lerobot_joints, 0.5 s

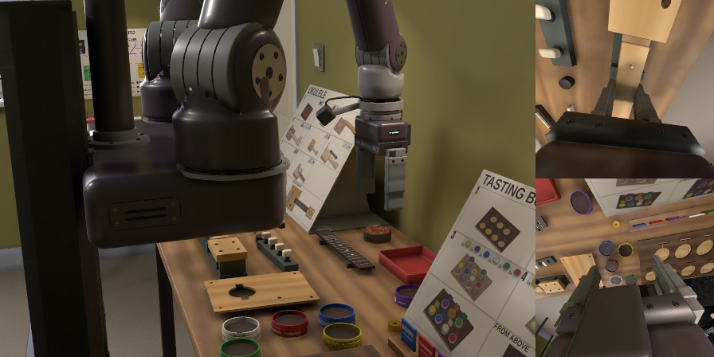R joints -38 24 27 102 0 28 38, 348 38 256, 0 0 -100, 0 -100 0, 94. L joints 73 66 17 85 0 12 17, 178 569 48, 0 0 -100, -100 1 0, 33. Torso joints 860. Base. Camera -103 -934 549, 26 94 -24, 96 -27 -3
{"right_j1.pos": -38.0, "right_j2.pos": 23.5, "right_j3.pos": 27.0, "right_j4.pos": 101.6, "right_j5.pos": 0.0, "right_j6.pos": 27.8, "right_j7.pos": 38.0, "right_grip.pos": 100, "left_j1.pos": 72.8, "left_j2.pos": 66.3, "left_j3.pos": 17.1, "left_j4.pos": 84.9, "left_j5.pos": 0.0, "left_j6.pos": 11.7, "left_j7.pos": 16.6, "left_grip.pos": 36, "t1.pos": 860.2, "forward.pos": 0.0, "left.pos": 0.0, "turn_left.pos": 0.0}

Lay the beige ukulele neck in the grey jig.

{"right_j1.pos": -31.6, "right_j2.pos": 18.4, "right_j3.pos": 28.6, "right_j4.pos": 107.3, "right_j5.pos": 0.1, "right_j6.pos": 25.8, "right_j7.pos": 31.6, "right_grip.pos": 90, "left_j1.pos": 72.7, "left_j2.pos": 64.8, "left_j3.pos": 17.2, "left_j4.pos": 86.0, "left_j5.pos": -0.3, "left_j6.pos": 12.0, "left_j7.pos": 17.4, "left_grip.pos": 51, "t1.pos": 860.2, "forward.pos": 0.0, "left.pos": -0.1, "turn_left.pos": 0.0}
